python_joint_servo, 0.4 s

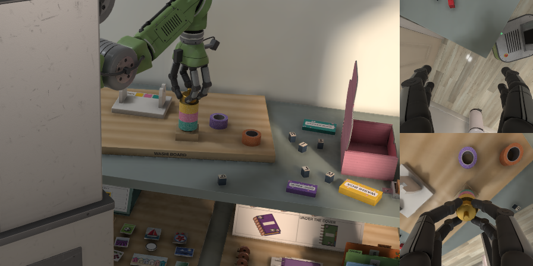R joints 71 -29 97 43 56 -143 158, 206 -565 967, 0 -1 -100, -99 -13 0, 15, tips 21 -14 145, 18 17 145, -18 16 145, -18 -16 146. L joints -24 2 75 36 134 137 133, 527 -25 986, 5 -12 -99, -93 35 -9, 126, tips 18 74 147, 18 -74 147, -18 -74 147, -18 74 147. Torso joints 735. Base. Camera -1071 347 1707, 70 -53 -48, -57 -82 6
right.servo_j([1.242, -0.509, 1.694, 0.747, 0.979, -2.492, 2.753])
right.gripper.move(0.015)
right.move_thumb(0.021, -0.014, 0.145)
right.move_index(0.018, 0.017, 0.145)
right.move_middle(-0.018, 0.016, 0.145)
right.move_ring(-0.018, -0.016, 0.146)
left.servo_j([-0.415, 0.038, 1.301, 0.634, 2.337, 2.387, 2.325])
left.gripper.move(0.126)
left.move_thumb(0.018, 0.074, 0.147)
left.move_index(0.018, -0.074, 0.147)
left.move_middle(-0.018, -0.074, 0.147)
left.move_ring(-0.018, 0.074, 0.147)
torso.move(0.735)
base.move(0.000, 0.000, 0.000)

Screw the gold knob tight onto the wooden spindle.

right.servo_j([1.244, -0.475, 1.626, 0.830, 1.075, -2.611, 2.525])
right.gripper.move(0.029)
right.move_thumb(0.020, -0.024, 0.145)
right.move_index(0.018, 0.027, 0.146)
right.move_middle(-0.018, 0.025, 0.145)
right.move_ring(-0.018, -0.026, 0.146)
left.servo_j([-0.415, 0.032, 1.326, 0.613, 2.340, 2.383, 2.328])
torso.move(0.732)
